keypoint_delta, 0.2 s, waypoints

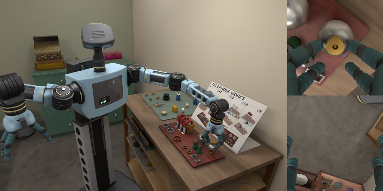R -402 423 530, 0 100 1, 67 -1 74, 112, tips 19 -66 131, 19 66 131, -19 66 131, -19 -66 131. L 355 649 817, 0 100 0, 83 1 -56, 32, tips 18 24 131, 19 -24 131, -19 -23 131, -19 23 131. Base. Camera 735, 0 41 91, 100 1 0

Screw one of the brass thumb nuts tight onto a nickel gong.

R501500501499499498499501498t500500500i500500500m500500500r500500500 L517500498502499550502501450t500501500i500499500m500500500r500500500 B500500500
